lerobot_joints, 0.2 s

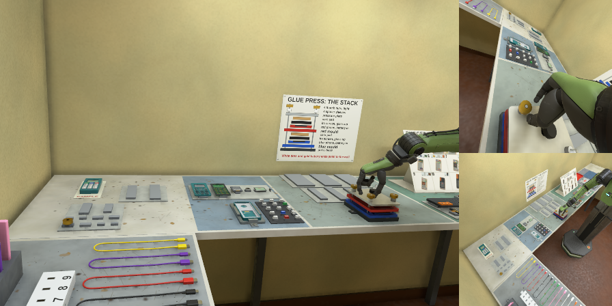R joints -33 32 122 -55 44, 320 -306 90, 4 -2 -100, 95 -31 4, 17, tips 16 24 124, 15 70 125, 6 43 74, -10 40 66. Torso joints 825. Base. Camera 826 877 478, 0 -97 -23, -100 -2 7
{"j1.pos": -33.1, "j2.pos": 31.9, "j3.pos": 122.4, "j4.pos": -54.6, "j5.pos": 43.7, "grip.pos": 18, "thumb_x.pos": 15.5, "thumb_y.pos": 24.5, "thumb_z.pos": 124.0, "index_x.pos": 14.7, "index_y.pos": 70.2, "index_z.pos": 125.1, "middle_x.pos": 6.4, "middle_y.pos": 43.4, "middle_z.pos": 74.2, "ring_x.pos": -9.8, "ring_y.pos": 40.1, "ring_z.pos": 65.8, "t1.pos": 824.7, "forward.pos": 0.0, "left.pos": 0.0, "turn_left.pos": 0.0}

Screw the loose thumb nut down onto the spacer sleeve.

{"j1.pos": -28.5, "j2.pos": 24.8, "j3.pos": 122.4, "j4.pos": -58.5, "j5.pos": 36.3, "grip.pos": 17, "thumb_x.pos": 15.8, "thumb_y.pos": 24.6, "thumb_z.pos": 124.3, "index_x.pos": 14.7, "index_y.pos": 69.2, "index_z.pos": 125.1, "middle_x.pos": 6.4, "middle_y.pos": 43.4, "middle_z.pos": 74.3, "ring_x.pos": -9.8, "ring_y.pos": 40.1, "ring_z.pos": 65.1, "t1.pos": 824.8, "forward.pos": -0.3, "left.pos": 0.0, "turn_left.pos": -0.1}
